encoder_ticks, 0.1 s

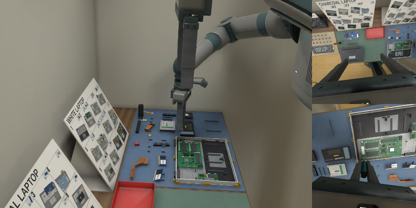R joints 50 69 -79 120 65 -75 70, 434 -394 93, 0 0 -100, 31 95 0, 19. L joints 117 43 -91 117 -64 96 -105, 486 193 513, 0 0 -100, 0 -100 0, 128. Torso joints 875. Base. Camera 550 908 736, -1 -92 -39, -100 -1 3
2620,2837,1151,3410,2782,1199,2850,19,3384,2538,1010,3379,1318,3143,856,128,875,0,0,2048

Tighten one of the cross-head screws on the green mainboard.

2578,2834,1199,3407,2777,1190,3278,0,3384,2538,1010,3378,1318,3143,856,128,875,0,0,2048
